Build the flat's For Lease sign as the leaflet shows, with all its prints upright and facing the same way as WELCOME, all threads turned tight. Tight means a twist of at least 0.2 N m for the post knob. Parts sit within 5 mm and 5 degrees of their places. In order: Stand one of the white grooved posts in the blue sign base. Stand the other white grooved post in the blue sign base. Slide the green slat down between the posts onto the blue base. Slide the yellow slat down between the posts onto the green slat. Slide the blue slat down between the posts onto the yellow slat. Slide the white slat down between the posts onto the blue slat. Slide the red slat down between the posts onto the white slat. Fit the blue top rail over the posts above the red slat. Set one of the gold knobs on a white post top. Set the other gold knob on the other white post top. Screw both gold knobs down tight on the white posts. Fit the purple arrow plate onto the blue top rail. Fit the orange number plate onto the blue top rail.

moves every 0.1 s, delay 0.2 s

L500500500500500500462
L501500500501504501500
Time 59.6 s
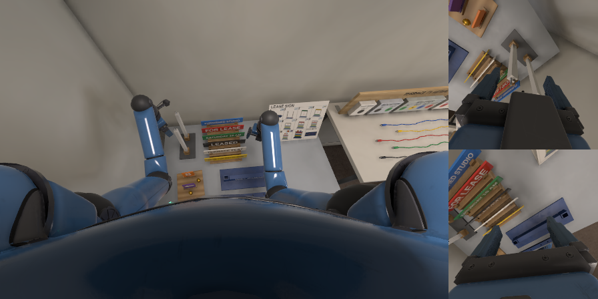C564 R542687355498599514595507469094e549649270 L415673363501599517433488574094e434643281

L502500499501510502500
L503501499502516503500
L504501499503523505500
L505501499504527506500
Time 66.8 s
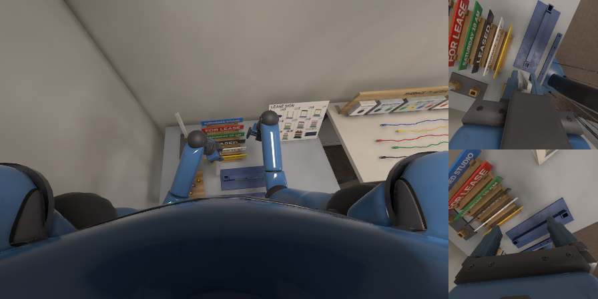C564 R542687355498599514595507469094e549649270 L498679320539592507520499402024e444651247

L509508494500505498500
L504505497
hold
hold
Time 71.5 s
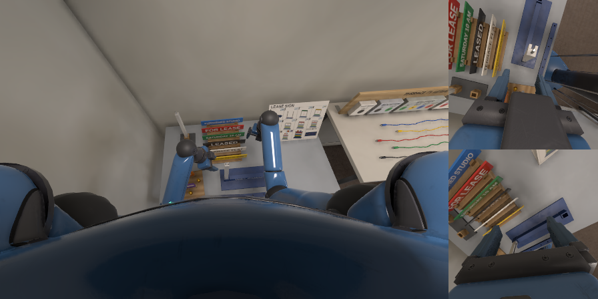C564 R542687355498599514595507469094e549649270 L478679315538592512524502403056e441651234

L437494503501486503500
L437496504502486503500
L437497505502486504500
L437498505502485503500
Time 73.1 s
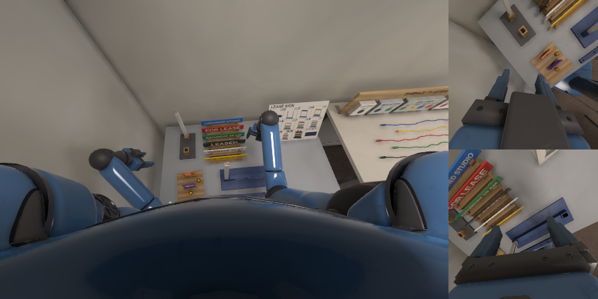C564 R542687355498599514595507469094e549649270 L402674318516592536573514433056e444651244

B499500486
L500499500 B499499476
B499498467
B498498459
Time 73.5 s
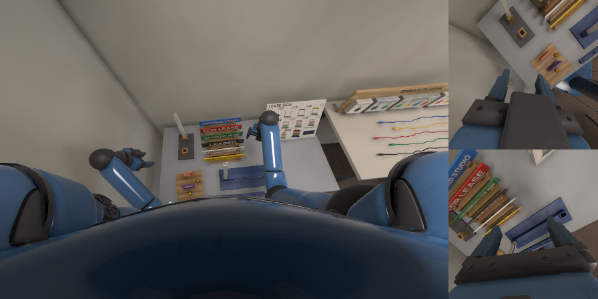C564 R542687355498599514595506469094e550649270 L402674318516592536573514433056e445651244

B497498451
B497498443
R500499499 B497498437
B497498432
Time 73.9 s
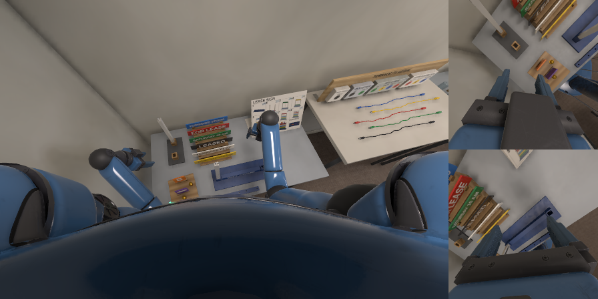C564 R542687355498599514595507469094e549649270 L402674318516592536573514433056e444651244

B497498427
B497498424
B496498422
B496497422
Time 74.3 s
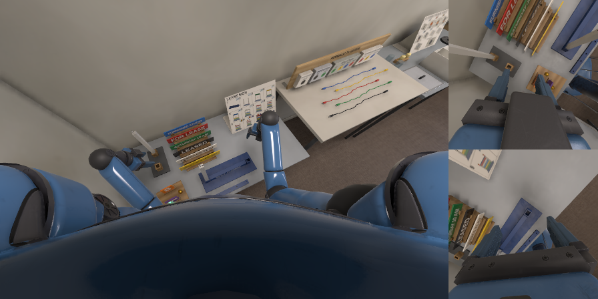C564 R542687355498599514595507469094e549649270 L402674318516592536573514433056e444651244

B496497422
B497497423
B497498426
B497498431
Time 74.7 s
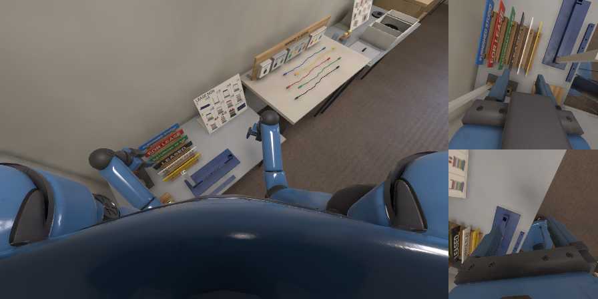C564 R542687355498599514595507469094e549649270 L402674318516592536573514433056e444651244

B497498436
B497498441
B497498448
B498498457
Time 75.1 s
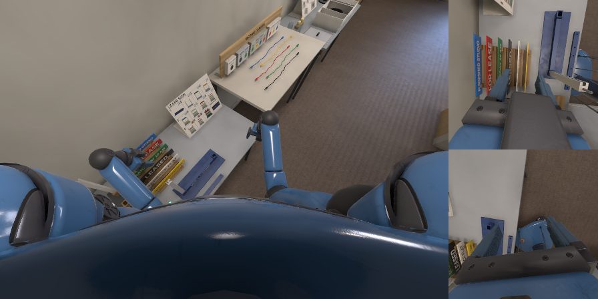C564 R542687355498599514595507469094e549649269 L402674318516592536573514433056e444651244

B499499466
B499499474
B499500483
hold
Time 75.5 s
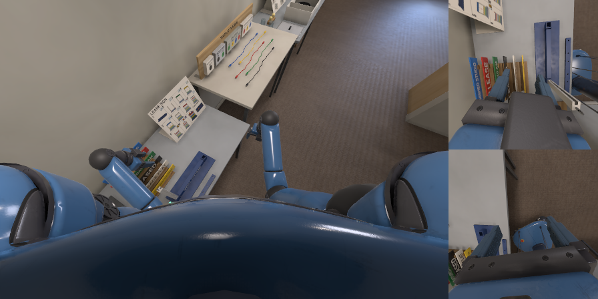C564 R542687355498599514595507469094e549649270 L402674318516592536573514433056e444651244

hold
hold
hold
hold
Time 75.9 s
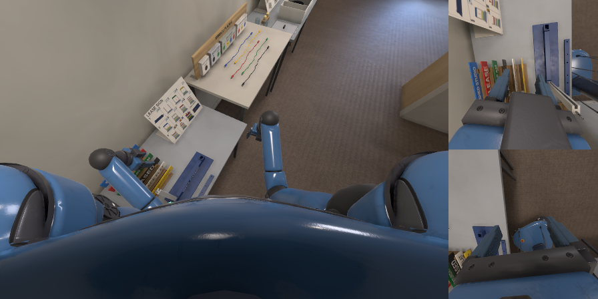C564 R542687355498599514595507469094e550649270 L402674318516592536573514433056e444651244

L491501497500499501500
L478502492500498502500
L464503487500497502500
L453504483500497503500
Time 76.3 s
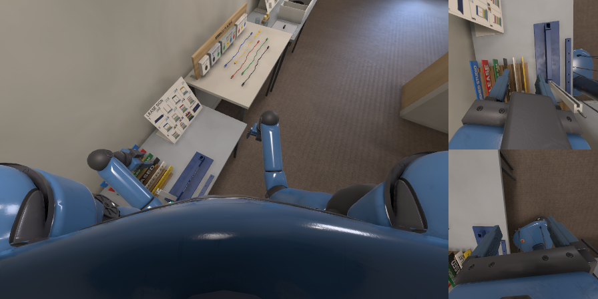C564 R542687355498599514595507469094e549649270 L395674315513592537574515434056e443651245

L446504480501496503500
L443503478501495503500
L442502477500496502500
L442501476500496502500
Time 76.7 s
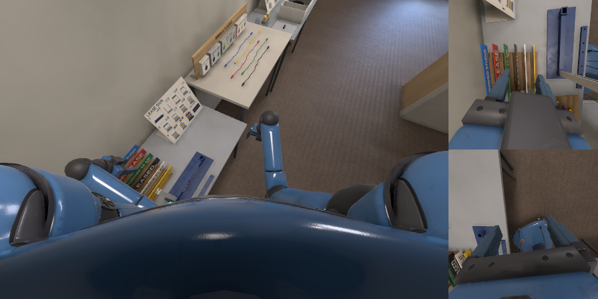C564 R542687355498599514595507469094e549649270 L375676307508592538577519439056e435651249

L443499474501496501500
L444499473501496500500
L444499471500496499500
L446498469500496497500
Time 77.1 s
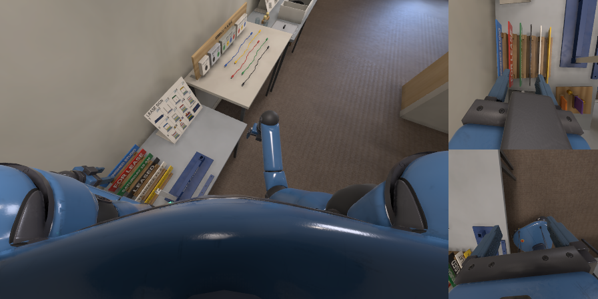C564 R542687355498599514595507469094e549649270 L350676296506591540580520443056e419648252

L449498466500496496500
L451499462499497496500
L454500459498497495500
L457501458497496493500
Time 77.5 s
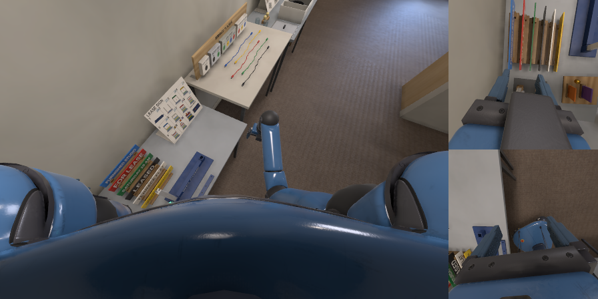C564 R542687355498599514595507469094e549649270 L327676280509591540584515448056e399640249

L462501459497497493500
L468501462497497494500
L477501470498498495500
L485500480499499497500
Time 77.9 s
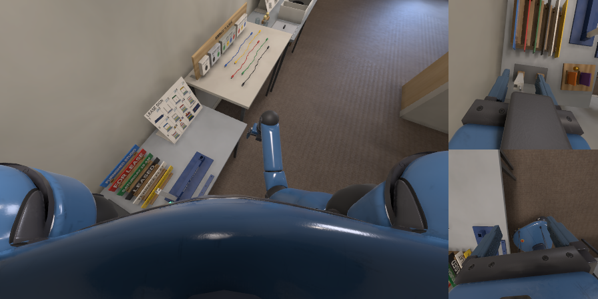C564 R542687355498599514595507469094e550649270 L309677261518591538588502452056e380625243

L492500491499499499500
hold
hold
hold
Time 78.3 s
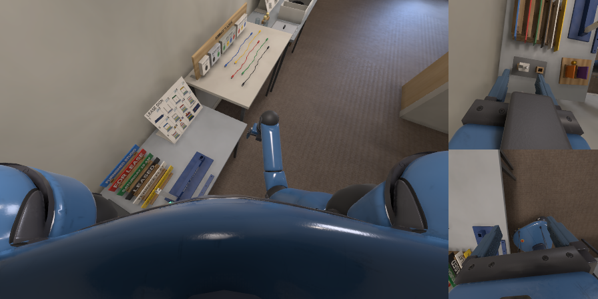C564 R542687355498599514595507469094e549649270 L306677257520590537588500452056e374619241

L503509503
L505519507
L506523509
L505522509499500500500
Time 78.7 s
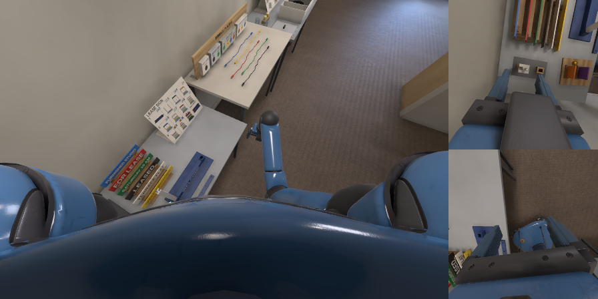C564 R542687355498599514595507469094e549649270 L307681258520591537588500452056e375620241

L505522509
L505520508
L504518507
L503516506
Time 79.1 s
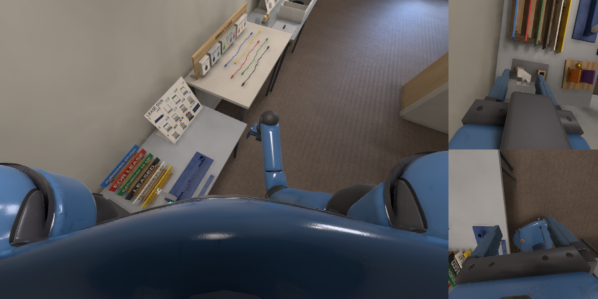C564 R542687355498599514595507469094e549649270 L309691262520591536588500452056e376621243

L502509504
hold
L500500500
hold
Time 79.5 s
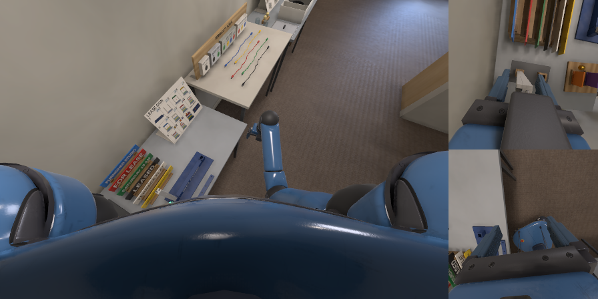C564 R542687355498599514595507469094e549649270 L310695264520591536588500452056e376621244

hold
L500499500500500500460
L500499500500500500460
L500500500500500500460
L501500500500500500460
L500499500500500500466
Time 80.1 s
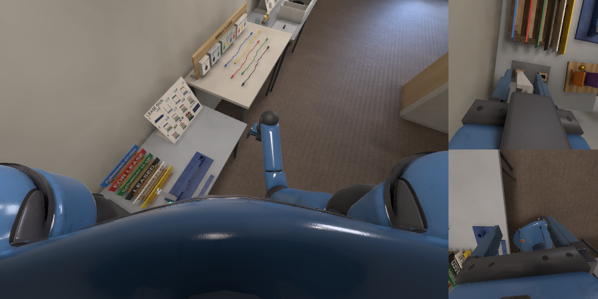C564 R542687355498599514595507469094e549649270 L310695264520591536588500452028e376621244

hold
L500498499
L501489499
L501479500
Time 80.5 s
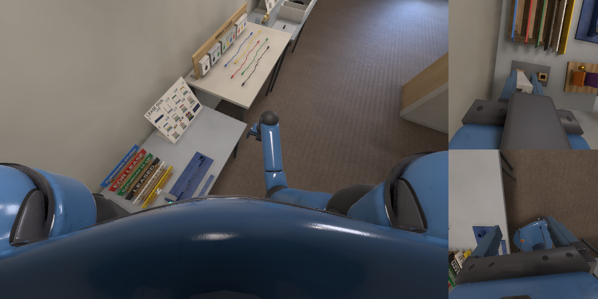C564 R542687355498599514595507469094e549649270 L310695264520591536588500452028e376621244

L500473500
L501469501
L505472504500498501500
L511479508499496503500
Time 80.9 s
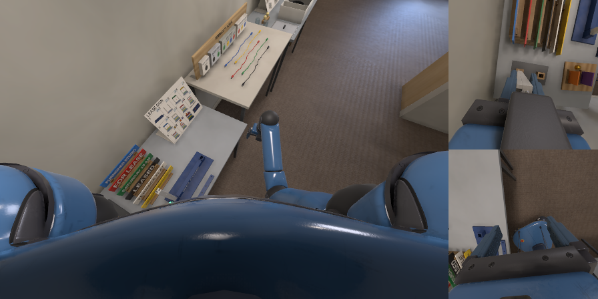C564 R542687355498599514595507469094e549649270 L310684264520591536588500453028e378624244

L520483515497492505500
L528485520497489506500
L534484525497487508500
L538482528497485509500
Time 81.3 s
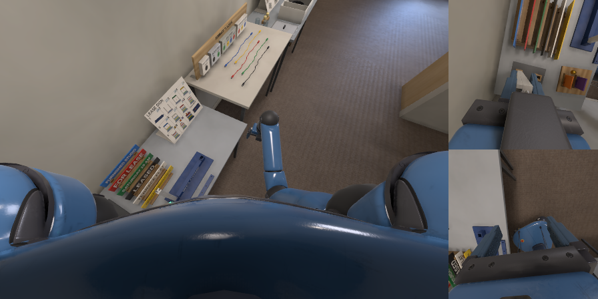C564 R542687355498599514595506469094e550649270 L320675272507594534594506465028e392635247

L541482530498484509500
L544483532499484508500
L546485532500484506500
L547488532501483505500
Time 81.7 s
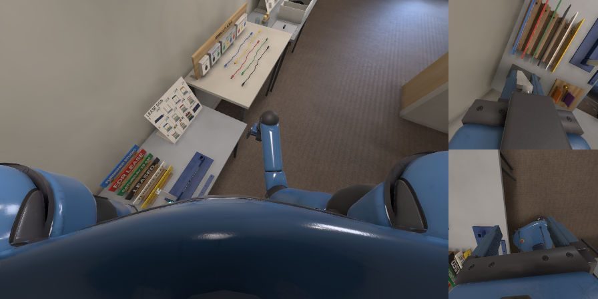C564 R542687355498599514595506469094e549649270 L339668286486595529598518489028e414646251

L548491533502483504500
L550493533503484502500
L550495532504485501500
L551498531505485499500
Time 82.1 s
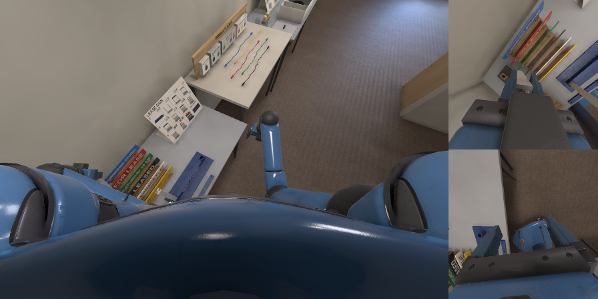C564 R542687355498599514595506469094e549649270 L358664298475593527597523512028e433651250

L552500531505485498500
L552502531505485497500
L552504532505485497500
L552506531505486497500
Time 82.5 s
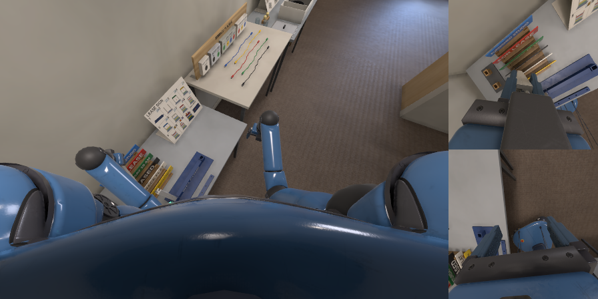C564 R542687355498599514595506469094e549649270 L384664314470592526590519538028e443651245

L553507531505486497500
L553509530504485497500
L552510530504485497500
L552512530504486497500
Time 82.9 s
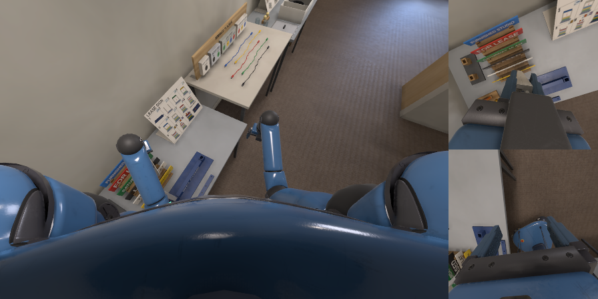C564 R542687355498599514595506469094e549649270 L404667326467591526581513557028e444651243

L553513530503486497500
L553514529503485497500
L552514529503485497500
L552514529503486497500
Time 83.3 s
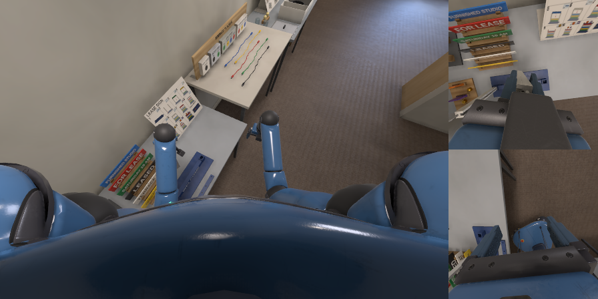C564 R542687355498599514595506469094e549649270 L427673339465591523567507574028e444651252

L548513526503487497500
L540511522502489498500
L529510516502492499500
L517511510501495499500
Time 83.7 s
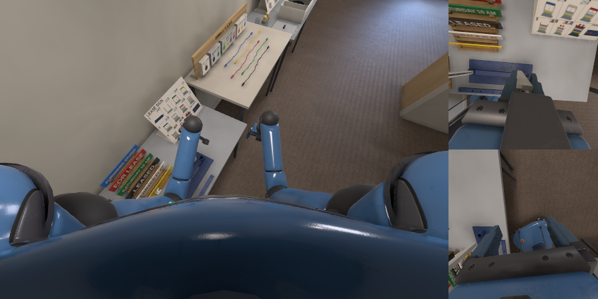C564 R542687355498599514595507469094e549649269 L448679350463591520551502586028e449649265

L508508505
hold
hold
hold
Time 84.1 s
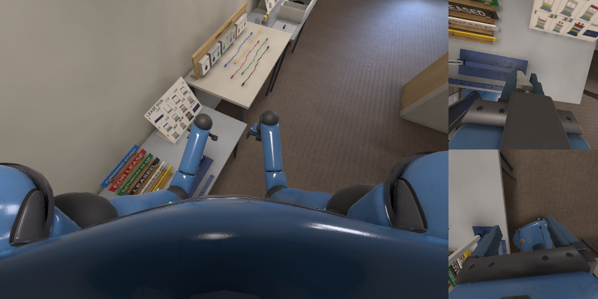C564 R542687355498599514595507469094e549649270 L453682353463591519547501588028e450648268

hold
L500501501
L500503501501500500500
L500504500
L500505500
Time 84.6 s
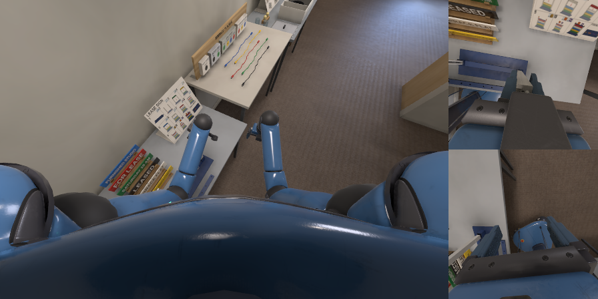C564 R542687355498599514595507469094e549649270 L452682353463591519547500588028e450648268

L500505500
L500505499
L500505499
L500505500
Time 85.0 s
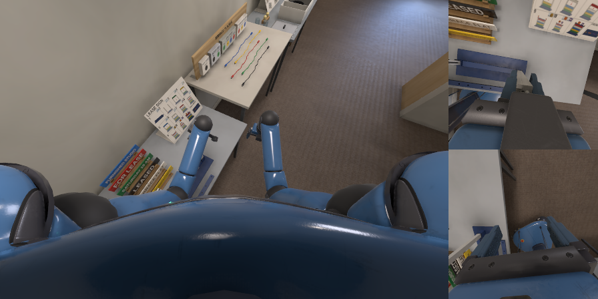C564 R542687355498599514595507469094e549649270 L452685353463591520547500588028e450648267

L500503500
L500501500
hold
hold
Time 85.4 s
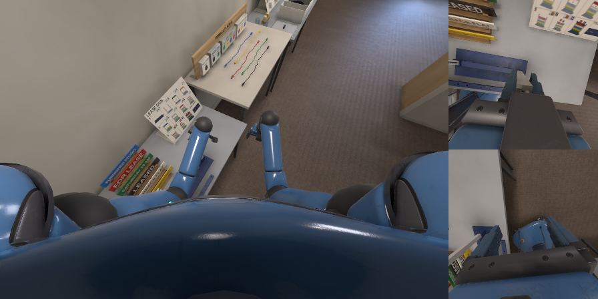C564 R542687355498599514595507469094e549649270 L452687353463591520547500588028e450648267

L500506500
L500512500
L500514499
L500512499
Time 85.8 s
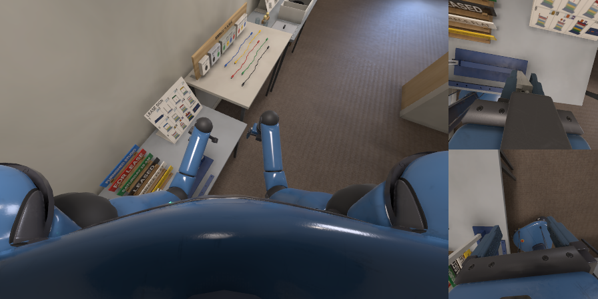C564 R542687355498599514595507469094e549649270 L452690353463591520547500588028e450648267

L500511500
L500509500
L500505500
hold
